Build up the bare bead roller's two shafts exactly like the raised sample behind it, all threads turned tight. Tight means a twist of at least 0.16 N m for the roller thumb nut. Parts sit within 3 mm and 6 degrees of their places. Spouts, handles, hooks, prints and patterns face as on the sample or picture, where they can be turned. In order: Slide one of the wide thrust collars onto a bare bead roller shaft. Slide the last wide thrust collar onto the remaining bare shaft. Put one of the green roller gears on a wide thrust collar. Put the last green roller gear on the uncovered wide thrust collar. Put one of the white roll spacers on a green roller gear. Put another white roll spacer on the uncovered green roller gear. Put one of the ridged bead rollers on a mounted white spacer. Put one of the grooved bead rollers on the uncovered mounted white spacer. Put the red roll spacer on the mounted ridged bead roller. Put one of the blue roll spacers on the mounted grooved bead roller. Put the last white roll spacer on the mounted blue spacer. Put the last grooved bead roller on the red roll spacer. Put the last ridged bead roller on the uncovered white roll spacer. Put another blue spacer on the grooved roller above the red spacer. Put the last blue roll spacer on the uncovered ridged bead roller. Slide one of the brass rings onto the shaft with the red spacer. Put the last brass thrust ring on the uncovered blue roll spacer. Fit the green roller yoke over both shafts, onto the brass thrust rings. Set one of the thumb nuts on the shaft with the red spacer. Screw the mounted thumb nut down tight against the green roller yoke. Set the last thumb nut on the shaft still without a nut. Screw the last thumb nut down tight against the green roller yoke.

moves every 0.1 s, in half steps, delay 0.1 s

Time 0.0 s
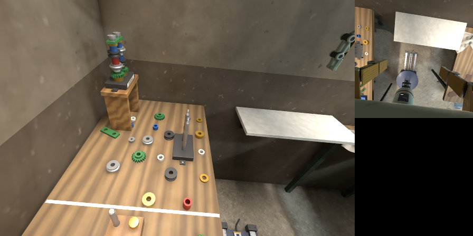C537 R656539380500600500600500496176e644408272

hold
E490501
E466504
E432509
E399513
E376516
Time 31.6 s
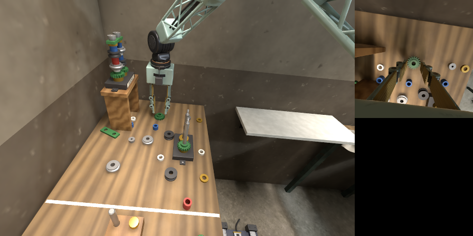C537 R488627428500600500600500496050e548477351

R500518500
hold
hold
R500500500500502500468
hold
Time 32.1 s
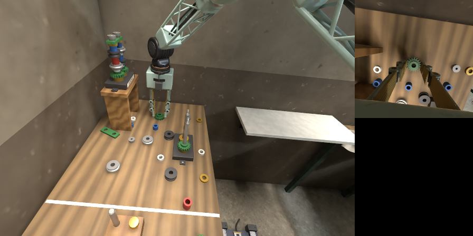C537 R488630428500600500600500495050e548478352

R500500500500500500500
hold
hold
hold
hold
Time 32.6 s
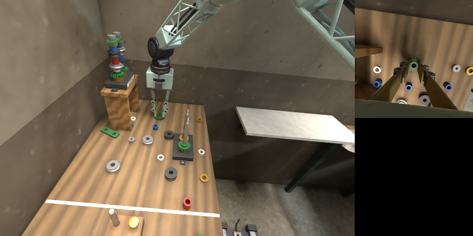C537 R488630428500600500600500495029e548478352

hold
R500484500
R502462497
R508432486
R514412476500498500500
R525408461498496499500
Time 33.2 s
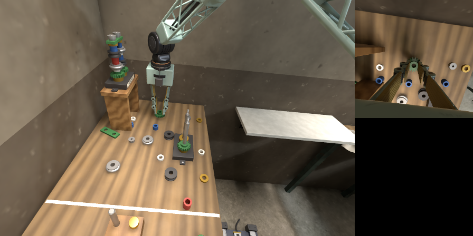C537 R489621427499600501600501495029e551469347

R534414450498494499500
R537418445
R537416445497496498500
R537416445496494495500
R537420445496494495500
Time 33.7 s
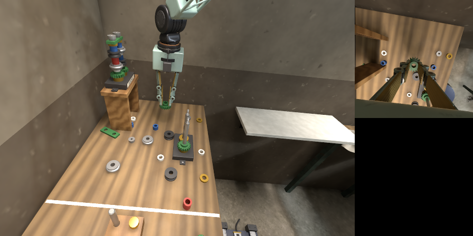C537 R498598414498600502600502499029e562447333

R539420442497494498500
R540424440
R545436431497496498500
R551452425498494496500
R554472420498494496500
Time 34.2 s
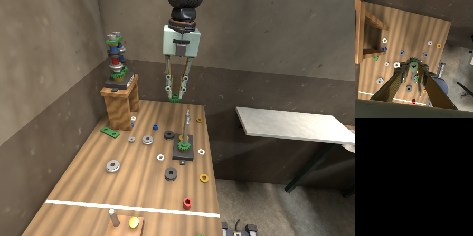C537 R509579397499600502600501504029e574429317

R554486420495494497500
R542498439
R529502459495498497500
R514504480
hold
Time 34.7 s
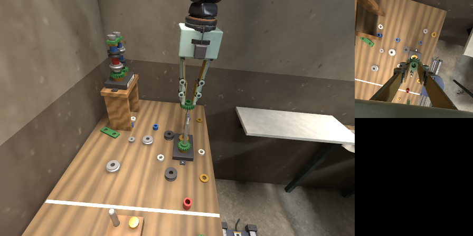C537 R519577381499600501600501508029e580421307

hold
hold
R500502500502506501500
R500506500502514501500
R500510500500526500500
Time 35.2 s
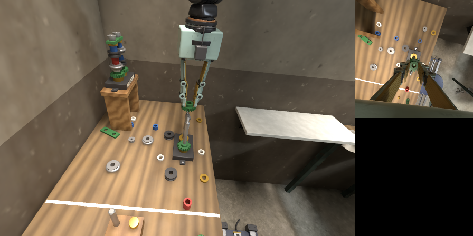C537 R520578381500600500600500505029e580422308

R500516500500532500500
R500526500500528500500
R500534500500518500500
R500546500500508500500
R500560500
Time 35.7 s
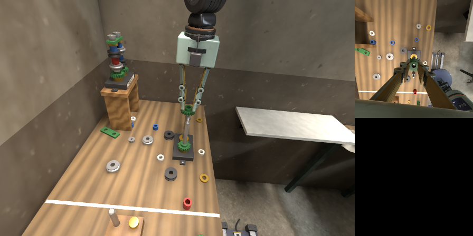C537 R520585381500600500599500483029e577425312

R500580500
R500594500
R500600500
R501594498
R501572498
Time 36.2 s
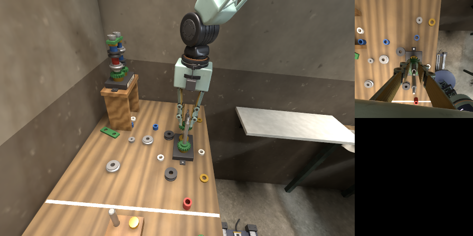C537 R520608381500600500598499483029e568436323

R500548500
R500528500
R500522500500502500516
R501512498
R500504500
